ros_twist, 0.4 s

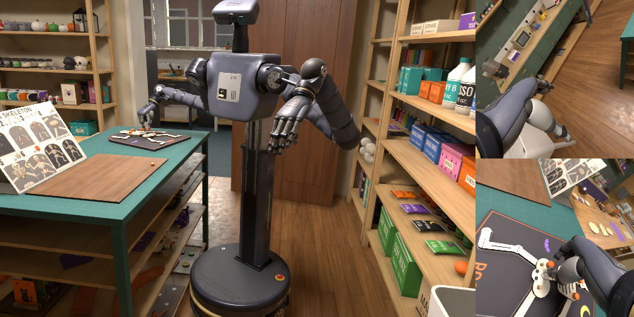R 88 -632 939, 1 -1 -100, 99 -13 1, 2, tips 16 34 124, 16 59 125, 7 45 63, -10 43 56, -22 42 51. L 408 460 1126, 0 0 -100, -100 0 0, 96, tips 15 12 123, 21 -106 124, 4 -106 125, -13 -107 122, -28 -104 102. Base. Camera 1185 927 1382, -74 -60 -32, -64 77 3

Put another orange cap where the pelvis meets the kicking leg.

right_twist: {linear: {x: -0.098, y: -0.003, z: -0.032}, angular: {x: 0.00, y: 0.00, z: 0.00}}
right_gripper: {position: 0.000}
right_thumb: {thumb_x: -0.001, thumb_y: -0.009, thumb_z: 0.005}
right_index: {index_x: -0.002, index_y: 0.010, index_z: 0.004}
right_middle: {middle_x: 0.000, middle_y: 0.000, middle_z: 0.000}
right_ring: {ring_x: 0.000, ring_y: 0.000, ring_z: 0.000}
right_little: {little_x: 0.000, little_y: 0.000, little_z: 0.000}
left_twist: {linear: {x: 0.000, y: 0.000, z: 0.000}, angular: {x: 0.00, y: 0.00, z: 0.00}}
left_gripper: {position: 0.096}
left_thumb: {thumb_x: 0.000, thumb_y: 0.000, thumb_z: 0.000}
left_index: {index_x: 0.000, index_y: 0.000, index_z: 0.000}
left_middle: {middle_x: 0.000, middle_y: 0.000, middle_z: 0.000}
left_ring: {ring_x: 0.000, ring_y: 0.000, ring_z: 0.000}
left_little: {little_x: 0.000, little_y: 0.000, little_z: 0.000}
cmd_vel: {linear: {x: 0.000, y: 0.000}, angular: {z: 0.000}}
